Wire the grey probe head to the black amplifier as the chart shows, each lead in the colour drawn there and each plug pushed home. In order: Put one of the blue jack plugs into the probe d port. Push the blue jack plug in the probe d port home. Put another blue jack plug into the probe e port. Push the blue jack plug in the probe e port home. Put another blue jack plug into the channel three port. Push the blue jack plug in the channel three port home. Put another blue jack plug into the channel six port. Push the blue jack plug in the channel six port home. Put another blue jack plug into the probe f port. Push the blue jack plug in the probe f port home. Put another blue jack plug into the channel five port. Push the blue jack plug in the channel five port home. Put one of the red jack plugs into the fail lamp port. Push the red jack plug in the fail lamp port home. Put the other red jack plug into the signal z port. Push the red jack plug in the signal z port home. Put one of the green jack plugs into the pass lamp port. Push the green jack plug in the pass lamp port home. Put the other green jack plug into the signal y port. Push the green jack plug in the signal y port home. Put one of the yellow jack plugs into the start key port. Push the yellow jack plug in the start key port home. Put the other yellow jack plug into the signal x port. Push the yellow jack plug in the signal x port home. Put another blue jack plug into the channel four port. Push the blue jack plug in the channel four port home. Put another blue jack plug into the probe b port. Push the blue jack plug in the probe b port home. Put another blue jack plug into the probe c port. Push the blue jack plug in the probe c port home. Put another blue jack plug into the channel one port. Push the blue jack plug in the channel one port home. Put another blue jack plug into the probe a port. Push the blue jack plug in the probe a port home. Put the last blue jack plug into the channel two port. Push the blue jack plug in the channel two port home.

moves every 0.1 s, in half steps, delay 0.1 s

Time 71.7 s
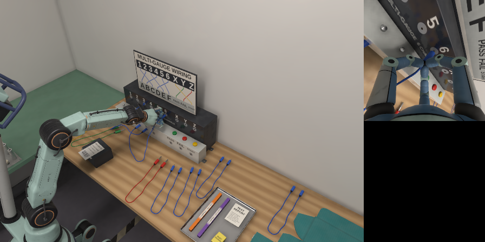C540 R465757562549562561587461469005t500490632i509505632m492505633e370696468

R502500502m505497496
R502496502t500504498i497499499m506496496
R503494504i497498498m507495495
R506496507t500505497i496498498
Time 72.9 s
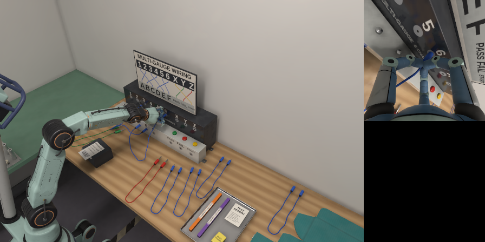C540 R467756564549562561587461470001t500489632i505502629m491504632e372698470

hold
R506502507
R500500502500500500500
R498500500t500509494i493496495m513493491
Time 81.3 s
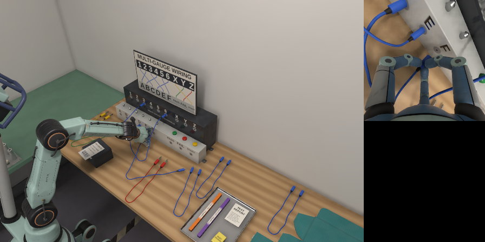C540 R445783553528575560595487473009t500486632i509505630m489507633e368695467

hold
Rt500508496
hold
hold
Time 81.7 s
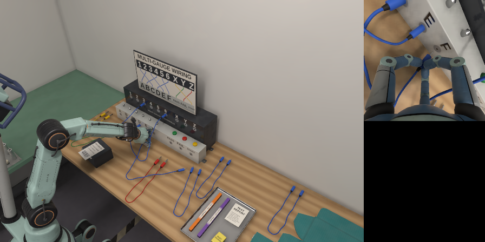C540 R445783553528575560595487473006t500487633i507503628m490508634e368695467

R507502505496504503500
R515504511495508505500i498499500
R515504511m508493494
R510502508t500506496i499500501
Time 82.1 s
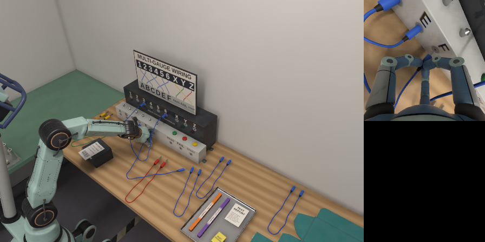C540 R448784555528577557595488470006t500487633i506503628m490509634e370696468

R506500507m507493494
R506500509
Ri500500502m507493495
hold
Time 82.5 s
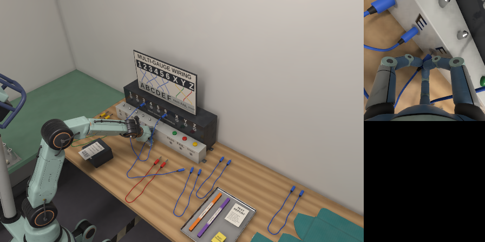C540 R449784556528577557595488470006t500487633i505503627m490509634e371697469

Ri500500501m507493494
Ri499500501m508493493
R500500502502502500500m508493494
R501498504507506496500
R501498504513510493500
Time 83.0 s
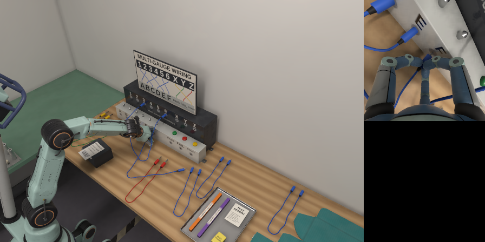C540 R448784556529576558594488469005t500487634i505503628m490508634e370696469

R501498506514510491500
R501498506514512491500
R501496506512512491500
R500498502511510492500t500506496i500500501m507493494
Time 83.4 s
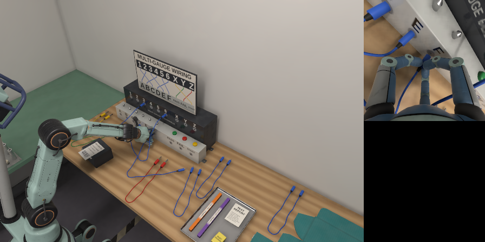C540 R449783557538568563590486460006t500487634i505503628m490509634e368695468

R502500500509508494500
R502500502507506494500
R500500502507506494500t500505497i501501501m506494495
R500500502507506496500t500506497i500501501m506493495
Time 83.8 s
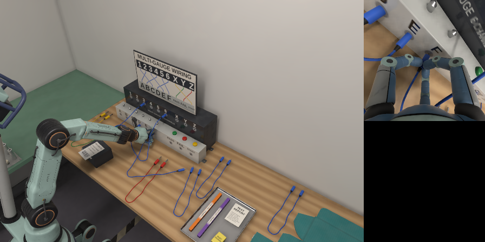C540 R449783557545562565587485454006t500487634i506503629m490509634e367695468

hold
hold
Ri499499500
hold
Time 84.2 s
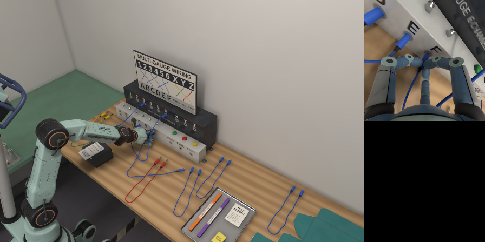C540 R449783557547560565586485452006t500487634i506504630m490509634e367695468

Ri500499500
R500500500t500505497m505494496
Rt500504498m504495497
R498500500t500501499m501498499
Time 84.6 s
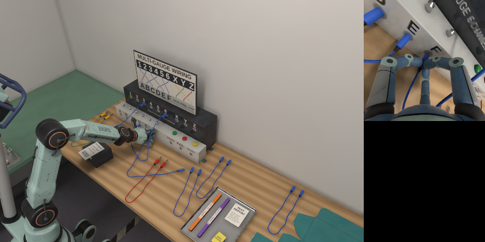C540 R449783557547560565586485452006t500487634i506503630m491509634e367695468

Rt500499500i501501500m499501500
R500500500t500497500i503502500m497502500
Rt500495500i505503500m495502500
Rt500495499i506504502m494501499
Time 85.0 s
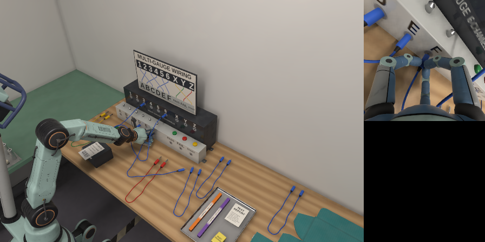C540 R449783557547560565586485452012t500484634i509505630m488511634e367695467

Rt500498499i506504502m496499499
Rt500500499i504503502
R500500498500498500500
R495500495498492498500i502501501m500499499
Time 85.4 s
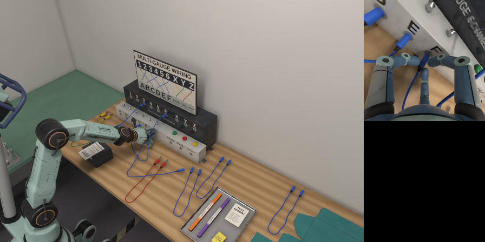C540 R449783557547560565587485452019t500482633i514508632m484510633e367695467

R492502491495484495500t500501500
R490506490495482495500
R490510490497482495500
R493506495497488496500
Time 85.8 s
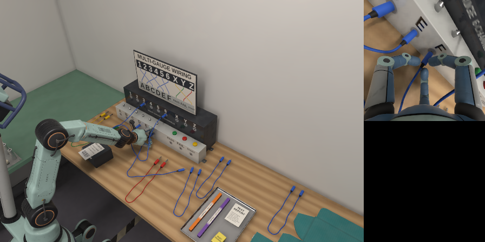C540 R446784555541560569591480464019t500482633i515509632m485509632e367694466

R498502498
hold
Rt500505499i496498500m504498500
Rt500505499
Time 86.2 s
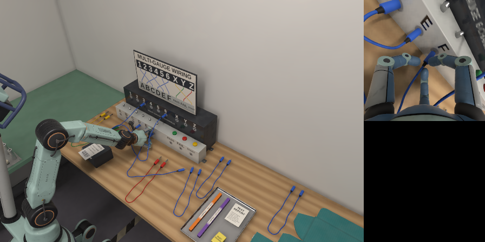C540 R446784555539560569592480466018t500484633i515509632m485509632e367694466

Rt500505500i496498500m504498500
Rt500504500i498499500m504497500
Rt500504500i501500500m504497500
R500502500t500504500m504497500
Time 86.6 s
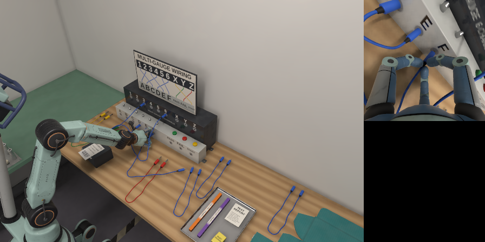C540 R446784555539560569592480466008t500490632i512507633m490506633e367694466

Rt500499500i499499499m501499499
Rt500503497i493496496m506497495
Rt500504497i492496496m507496495
Rt500504498i494497497m505497496
R500500500m505497497
R500498502i495497498
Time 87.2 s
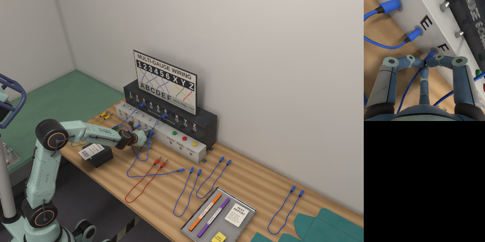C540 R446784555539560569592480466006t500490632i511506632m491505632e367694466

R502494502t500503498
R505496505
R508500509
R509500512t500503498i498499498m506497496
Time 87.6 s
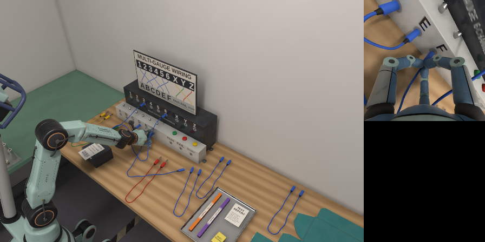C540 R447783555539561569592480466003t500491632i507504630m491505632e367694466

R509500514t500504498i497499499m506496496
R512502516t500505498i497499499m507496496
R512502516i497499499m508496496
Rt500506497i497498498m509496495
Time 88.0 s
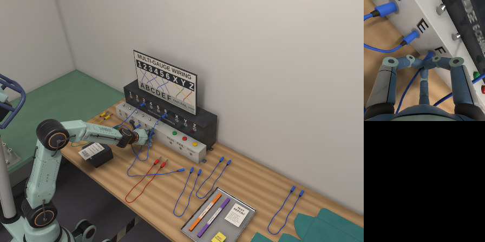C540 R448783557539561569592480466002t500490632i506503629m490505632e368695467

R506502509
hold
Rt500507496i496498497m510495494
hold
R503502505t500508496i495497497m511494493
R498500500
Rt500504497i498499499m508496495
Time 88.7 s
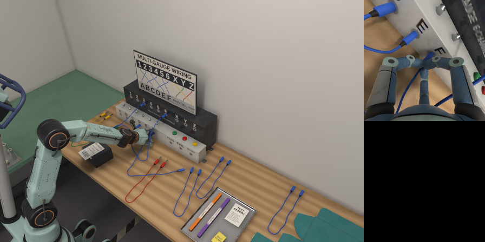C540 R448783557539560569592480466002t500491632i506503629m491505632e368695467

R500500500t500498499i503502501m501499498
Rt500494500i507504503m496502500
Rt500493501i508504504m495503501
Ri506503503m495503501
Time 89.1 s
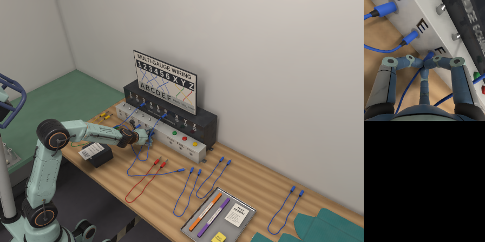C540 R448783556539560569592480466008t500487632i509505630m489506632e368695467

R500500500t500495501i506504502m495503501
R495494495t500497500i503502500
R489486488m499501500
R485472477498502500500
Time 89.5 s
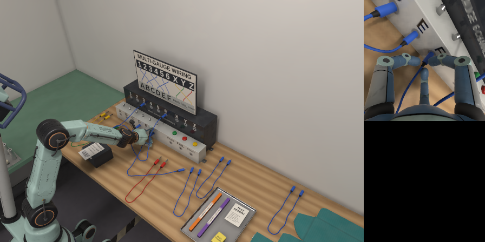C540 R447782556539560569592480466021t500481633i515509633m484509633e366694466

R480458465498504500500
R476442452496506501500
R476436444494508501500
R491450445492510502500
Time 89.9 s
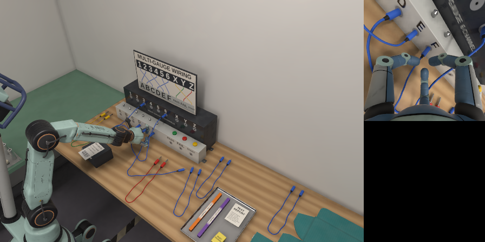C540 R442772547542562567591479463021t500481632i516509632m484510633e356688456

R509470453492512502500
R518482459490512502500
R520482457490514502500
R540488445486520503500
